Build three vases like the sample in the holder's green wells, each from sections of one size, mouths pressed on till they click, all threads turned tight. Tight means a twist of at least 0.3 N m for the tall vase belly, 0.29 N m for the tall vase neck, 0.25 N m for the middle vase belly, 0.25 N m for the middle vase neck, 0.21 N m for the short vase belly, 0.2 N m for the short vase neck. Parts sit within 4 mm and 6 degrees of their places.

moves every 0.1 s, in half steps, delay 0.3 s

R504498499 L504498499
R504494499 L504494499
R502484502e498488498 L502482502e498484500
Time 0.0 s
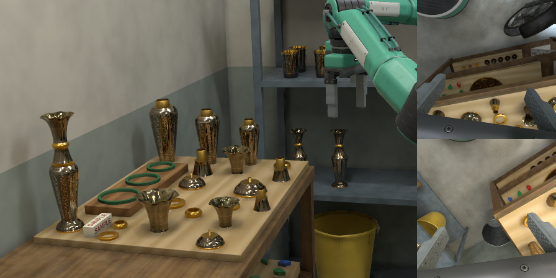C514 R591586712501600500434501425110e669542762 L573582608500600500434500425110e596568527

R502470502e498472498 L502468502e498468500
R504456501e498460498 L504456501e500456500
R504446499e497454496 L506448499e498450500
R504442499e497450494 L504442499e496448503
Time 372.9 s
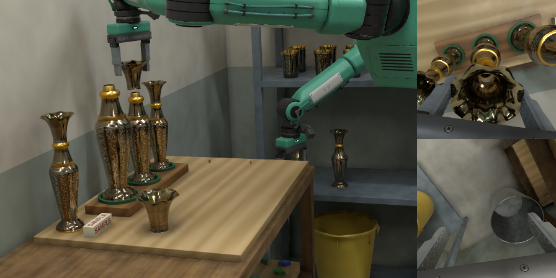C514 R559670778500600500434500425110e637569804 L446563679499600500432499427082e492516598

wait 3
L506498501
L508502501
L508506499
L506508499
L504508499
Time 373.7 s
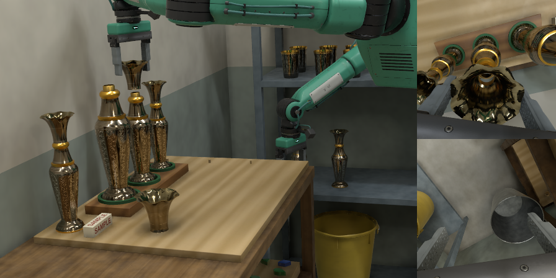C514 R559670778500600500434500425110e637569804 L446563679499600500432499427082e492516598

L502508500
L502508500
L504508499
L504508501
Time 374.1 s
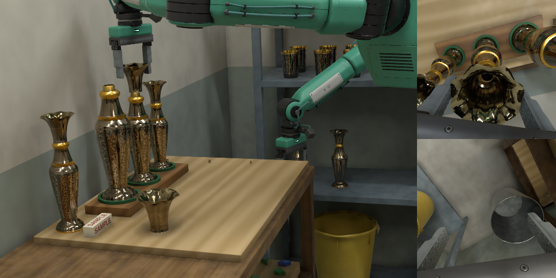C514 R559670778500600500434500425110e637569804 L446565679499600499432499427082e492517598

L504508501
L504508501
L504496499
hold
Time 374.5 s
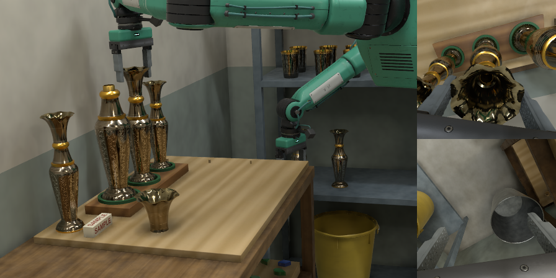C514 R559670778500600500434500425110e637569804 L446568679499600500432499427082e492518598

hold
hold
hold
hold
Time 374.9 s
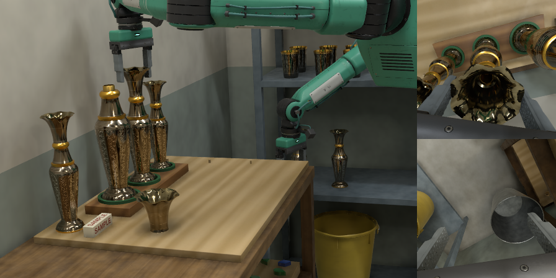C514 R559670778500600500434500425110e637569804 L446567679499600500432499427082e492518598

L504498499500500500525
hold
hold
hold
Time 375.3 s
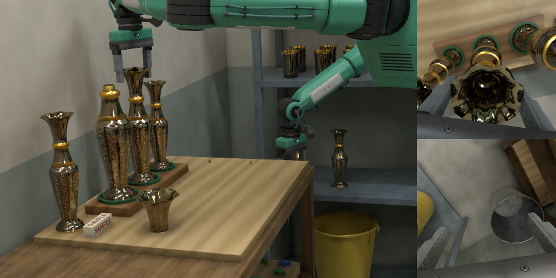C514 R559670778500600500434500425110e637569804 L446567679499600500432499427082e492518598

L502502502
L502518502
L504534499
L504544499
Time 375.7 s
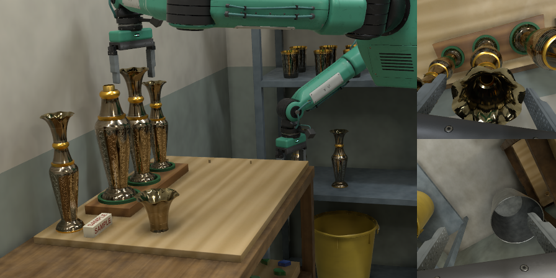C514 R559670778500600500434500425110e637569804 L446568679499600500432499427107e492518598

L504546499
L504540501
L504528501
L504522501
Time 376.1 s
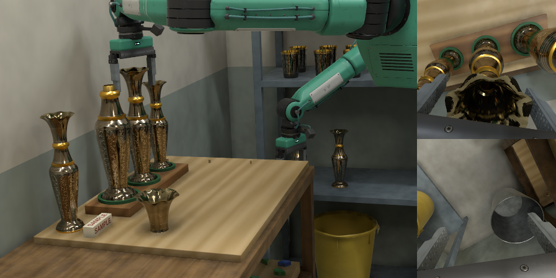C514 R559670778500600500434500425110e637569804 L446576679499600499432499427107e492521598

L502516500
L502518498
L502524498
L502530498
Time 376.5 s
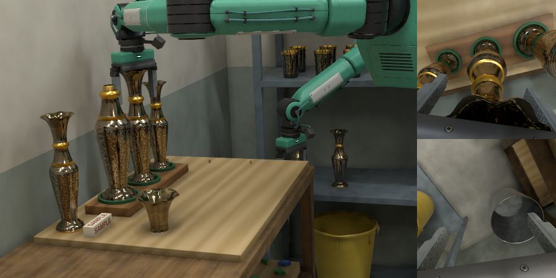C514 R559670778500600500434500425110e637569804 L446582679499600500432499427107e492523598

L502532498
hold
L501532496
hold
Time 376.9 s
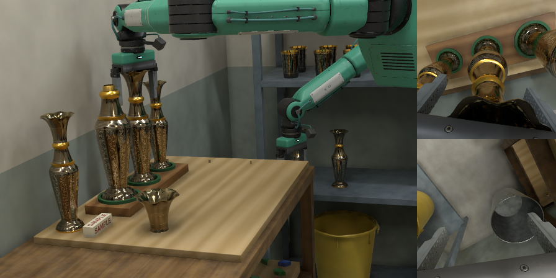C514 R560670778500600500434500425110e637569804 L446582679499600500432499427107e492523598

hold
L501514496498500498503e500496502
L501494496
L501462496
L504424497
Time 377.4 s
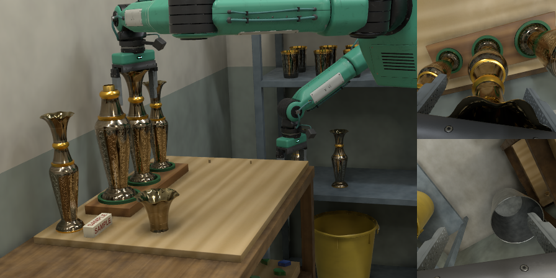C514 R560670778500600500434500425110e637569804 L447582679499600500432499427109e492523598

L506398499
L508394499e501464508
L513410494
L517430483500498500500
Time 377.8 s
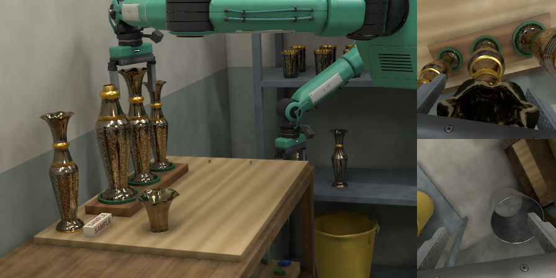C514 R559670778500600500434500425110e637569804 L446572679499600500432499427110e492519598

L533464459500492500500
L547490435500488500500
L550516420500484500500
L549536414500482500500
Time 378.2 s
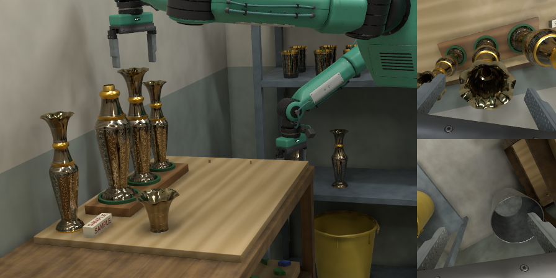C514 R559670778500600500434500425110e637569804 L448556677499600500432500426110e493515596

L543552413500480500500
L537558412500480500500
L531560413500480498500
L525562414500482498500
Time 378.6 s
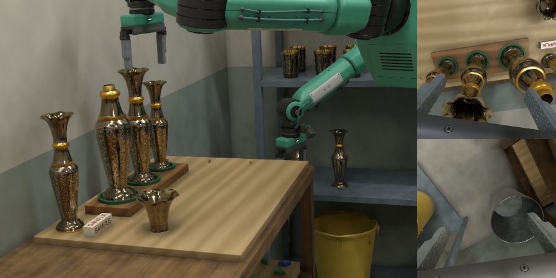C514 R559670778500600500434500425110e637569804 L459560659499600500442499418110e502521575

L521564415500482500500
L517566416500480500500
L513568416500480500500
L509568417500482500500
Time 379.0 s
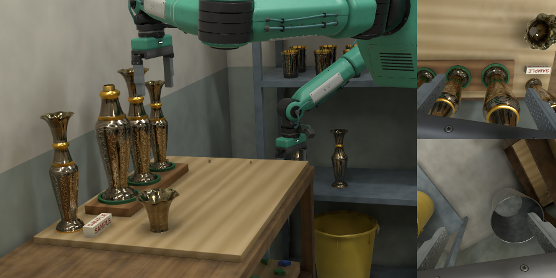C514 R559670778500600500434500425110e637569804 L464574640499600500455499411110e514526559

L503570418500482500500e548514461
L499572419500480500500e543514468
L494574424500480500500e534510475
L491576430500482502500e524504486
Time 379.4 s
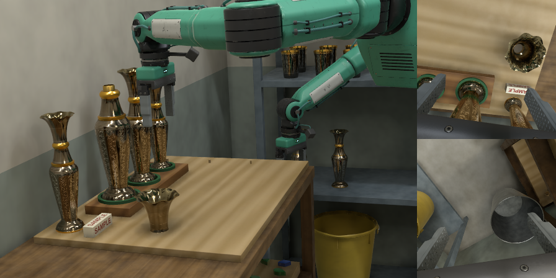C514 R559670778500600500434500425110e637569804 L466589622499600500468499405110e525529548

L490580447500484500500
L492576465500488500500
L496558480500492500500
L501538492
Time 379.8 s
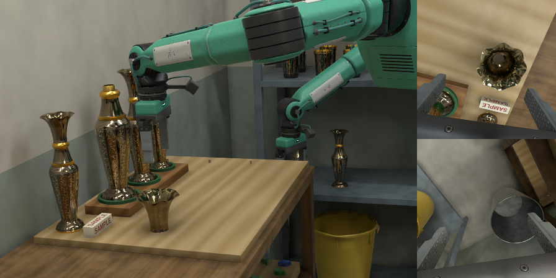C514 R559670778500600500434500425110e637569804 L464606606499600500481500402110e531531544

L504518497
hold
L502496502
hold
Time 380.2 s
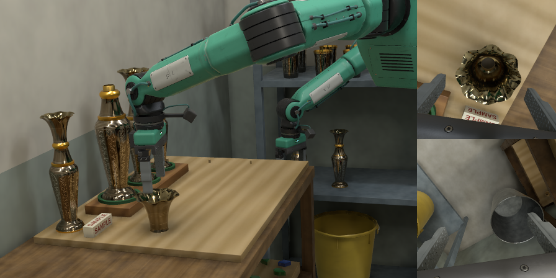C514 R559670778500600500434500425110e637569804 L463617602500600500486500401110e529530545

hold
hold
L506508497
L507522495
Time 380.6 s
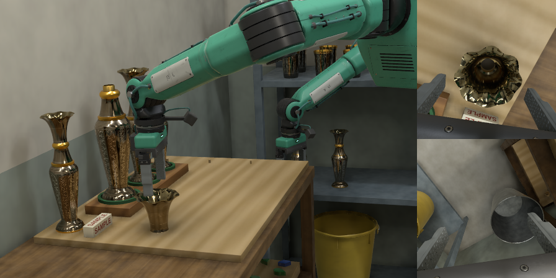C514 R559670778500600500434500425110e637569804 L463618602499600500486500401110e529530545

L505538495
L504546497
L504540499
L504528501
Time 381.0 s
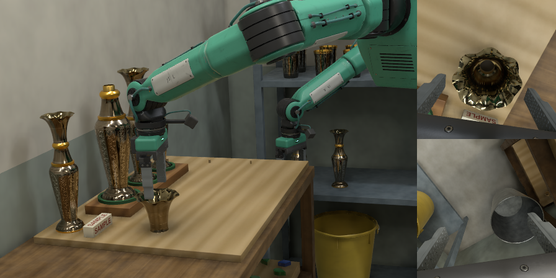C514 R559670778500600500434500425110e637569804 L463622602499600500486500401110e528530546

L504512499
L502500500
hold
hold
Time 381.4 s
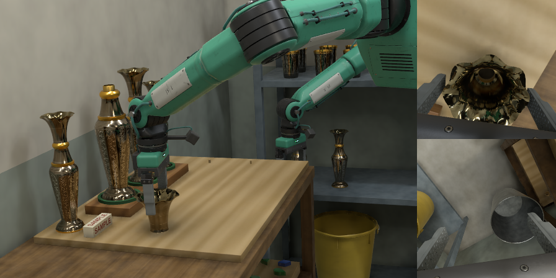C514 R559670778500600500434500425110e637569804 L464630601499600500486500401110e526530548

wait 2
L502498500500500500460
L504498499500500500460
L504498499500500502460
L504498499500500502490
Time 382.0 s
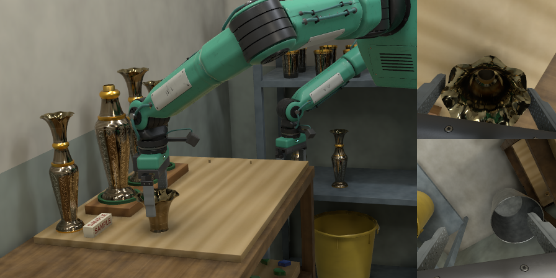C514 R559670778500600500434500425110e637569804 L463630601499600500486500401110e526530548

L502490500500500500490
L502474502500500500490
L502450502
L502426502e524506486
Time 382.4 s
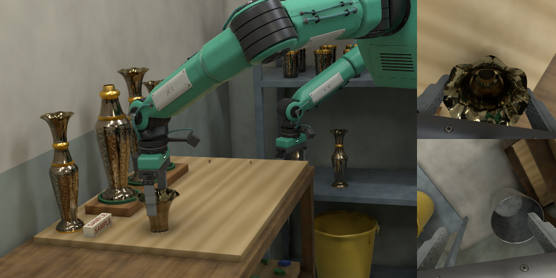C514 R559670778500600500434500425110e637569804 L463630601499600500486500401097e526530548

L501406504
L497396507
L494394511
L489392520
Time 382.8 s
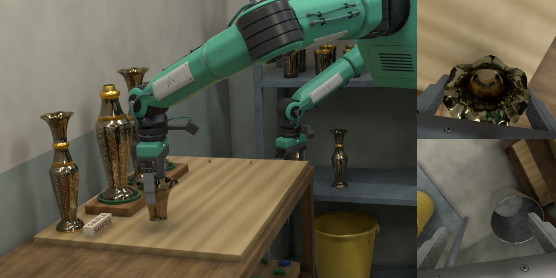C514 R559670778500600500434500425110e637569804 L463618602498600500486500401097e531531544

L483394530498500500500
L478396536
L475398541
L472402546
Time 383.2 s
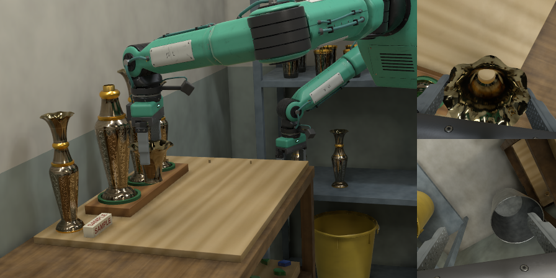C514 R559670778500600500434500425110e637569804 L462598604499600500486500401097e532530543

L470406550
L469408552
L467410555
L466414557e442474563
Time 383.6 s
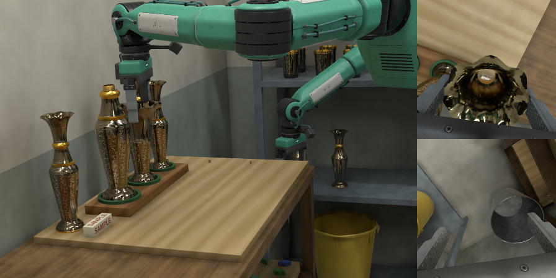C514 R559670778500600500434500425110e637569804 L455574614499600500486500401097e522528551

L464416559e443464569
L460416562
L461426564
L461444566
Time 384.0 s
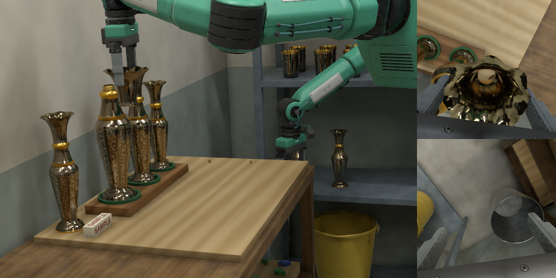C514 R559670778500600500434500425110e637569804 L447556626499600500486500401097e510523564

L468474557
L475506543
L484528525
L494532511
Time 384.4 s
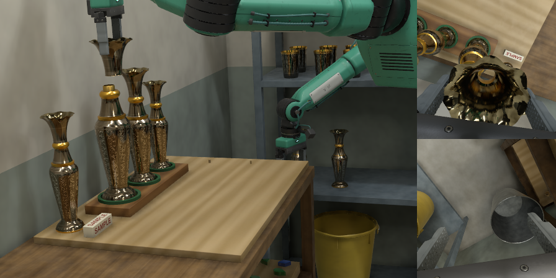C514 R559670778500600500434500425110e637569804 L438542640500600500486500401097e501517579

L501524504
hold
hold
hold
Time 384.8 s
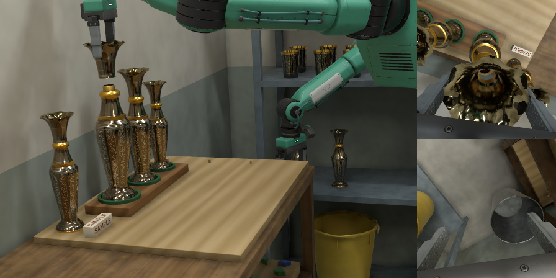C514 R559670778500600500434500425110e637569804 L435548645499600500486500401097e499518581

L504498499
hold
hold
hold
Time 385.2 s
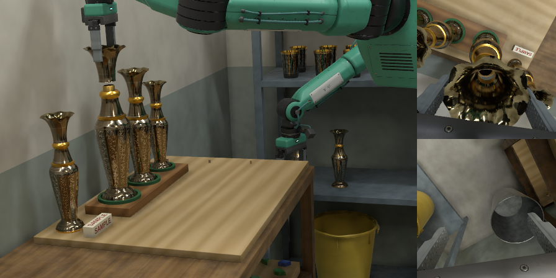C514 R559670778500600500434500425110e637569804 L435549645499600500486500401097e499518581

hold
L505500503
L507504505
L507506505
L504508501
L504508499
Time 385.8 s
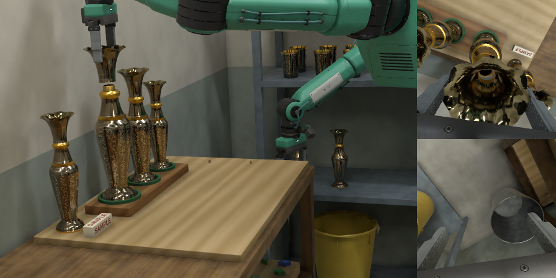C514 R559670778500600500434500425110e637569804 L435550645499600500486500401097e499518581

L504508499
L504508501
L504508501e500496502
L504508499
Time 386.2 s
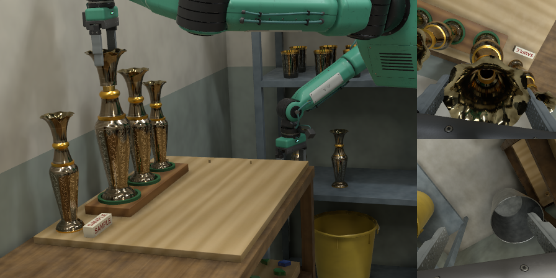C514 R559670778500600500434500425110e637569804 L435552645499600500486500401097e499519580

L504506499
L504508501
L504496499
hold
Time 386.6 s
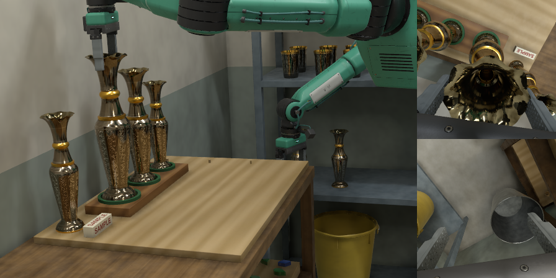C514 R559670778500600500434500425110e637569804 L435554645499600500486500401097e500519580

hold
hold
hold
hold
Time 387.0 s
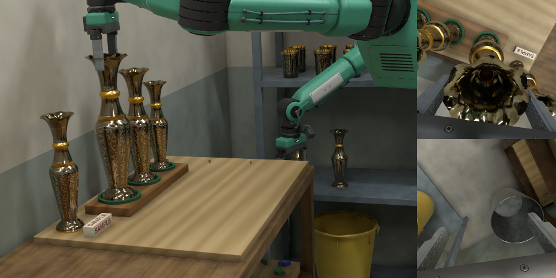C514 R559670778500600500434500425110e637569804 L435554645499600500486500401097e500519580

L504498501500500500513
hold
hold
hold
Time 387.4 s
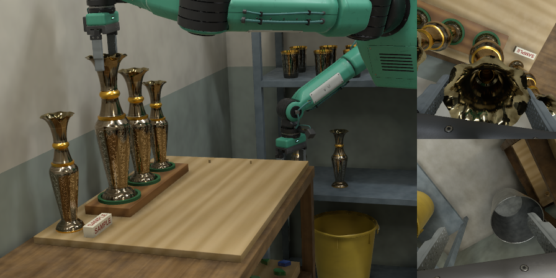C514 R559670778500600500434500425110e637569804 L435554645499600500486500401097e500519580

L502500500
L502514500
L504532501
L504544499
L504546499
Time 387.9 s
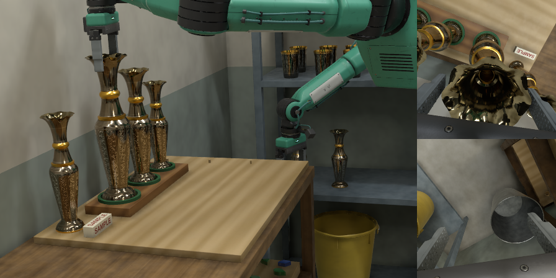C514 R559670778500600500434500425110e637569804 L435555645499600500486500401110e500519580

L504540499
L504530501
L504522501
L504518499
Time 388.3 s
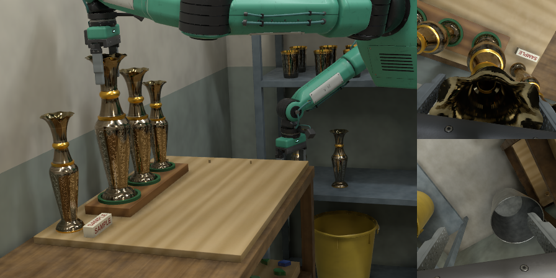C514 R559670778500600500434500425110e637569804 L435565645499600500486500401110e500522579

L504516497
L502522498
L502528498
L502532498
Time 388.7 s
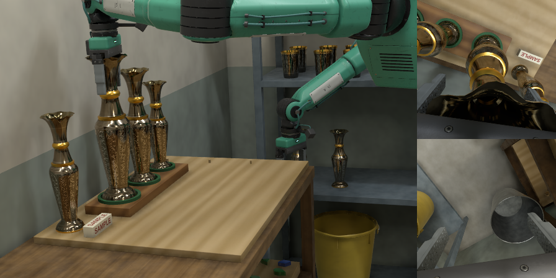C514 R560670778500600500434500425110e637569804 L435568646499600500486500401110e500523578

hold
hold
L502516498
L501496496
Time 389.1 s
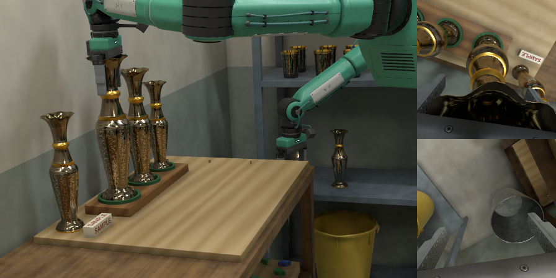C514 R560670778500600500434500425110e637569804 L435569646498600501486500401110e500523579

L502468498
L504436499e497476509
L506408499
L508398501
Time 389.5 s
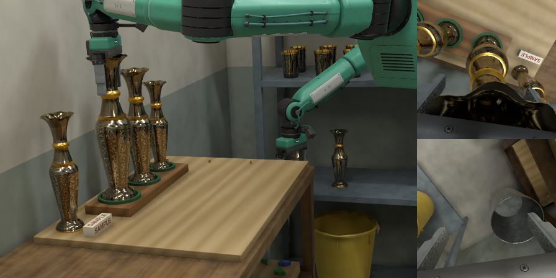C514 R559670778500600500434500425110e637569804 L435568645499600500486500401110e500523579

L509406503498500500500
L513420504
L532444508
L555464514
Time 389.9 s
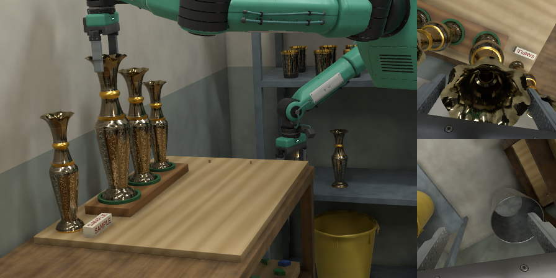C514 R560670778500600500434500425110e637569804 L436549646499600501486500401110e499517581

L579492518
L593512522
L598530523
L596538525e514508475
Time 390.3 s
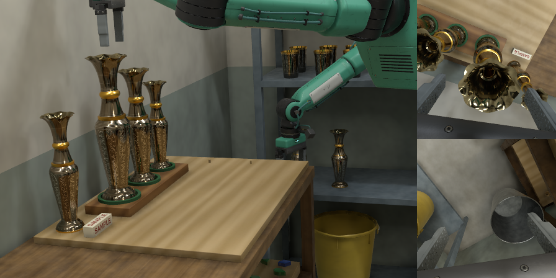C514 R559670778500600500434500425110e637569804 L443539648499600500486500401110e500516579

L596542525
L594544524
L593548522
L591548522
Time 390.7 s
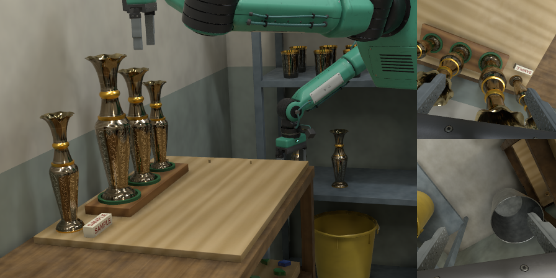C514 R559670778500600500434500425110e637569804 L463546653498600499486499401110e504519573

L592548524
L591548522
L581546520
L568542516
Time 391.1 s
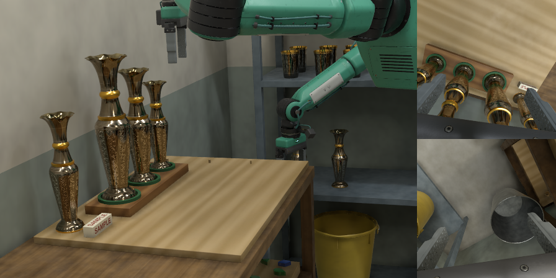C514 R559670778500600500434500425110e637569804 L482556658498600499486499401110e505521570

L547534512
L525526506
L511514502
hold
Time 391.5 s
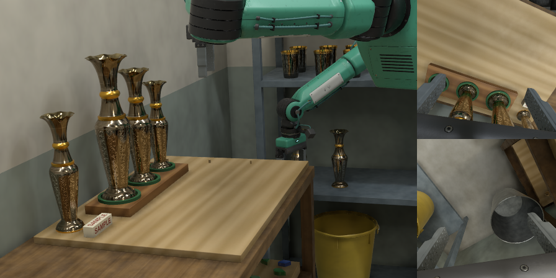C514 R559670778500600500434500425110e637569804 L497566662498600499486499401110e505523571

L504498499
hold
hold
hold
